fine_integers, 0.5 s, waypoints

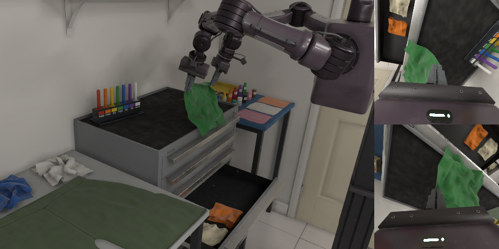R 610 -99 1118, 29 11 -95, -61 78 -10, 2. L 614 110 1138, 27 -7 -96, 92 31 24, 2. Base. Camera -98 1261 1545, 48 -79 -39, -84 -54 7
61005,-9944,111821,-9392,26639,33,236,61398,11009,113832,17046,23146,1559,191,0,0,0

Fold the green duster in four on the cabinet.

61438,-9944,111565,-9412,26724,72,0,61876,11082,113558,17042,23147,1546,19,-2,-3,2
